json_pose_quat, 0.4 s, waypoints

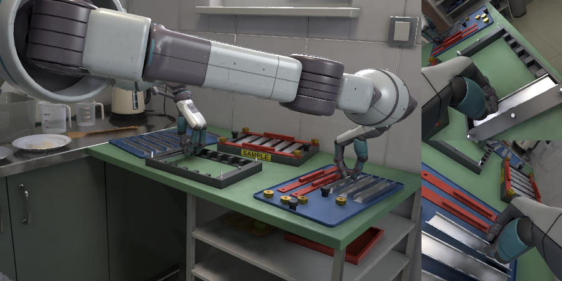R 894 -351 27, 0 -6 -100, 2 100 -6, 7, tips 21 44 153, 30 72 155, 6 72 155. L 668 129 33, -6 12 -99, -10 99 13, 0, tips 21 -49 153, 30 -65 155, 6 -66 155. Base. Camera -315 -945 477, 69 67 -27, 71 -71 2
{"right": {"position": [0.894, -0.351, 0.027], "rotation": [0.001, 0.010, 1.000, -0.030], "gripper": 0.007, "thumb": [0.021, 0.044, 0.153], "index": [0.030, 0.072, 0.155], "middle": [0.006, 0.072, 0.155]}, "left": {"position": [0.668, 0.129, 0.033], "rotation": [0.029, 0.054, -0.996, -0.063], "gripper": 0.000, "thumb": [0.021, -0.049, 0.153], "index": [0.030, -0.065, 0.155], "middle": [0.006, -0.066, 0.155]}, "base": [0.000, 0.000, 0.000]}

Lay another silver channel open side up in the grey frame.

{"right": {"position": [0.895, -0.351, 0.027], "gripper": 0.000, "thumb": [0.022, 0.053, 0.153], "index": [0.030, 0.065, 0.155], "middle": [0.006, 0.065, 0.155]}, "left": {"position": [0.668, 0.128, 0.033], "thumb": [0.021, -0.047, 0.153], "index": [0.030, -0.066, 0.155], "middle": [0.006, -0.067, 0.155]}}
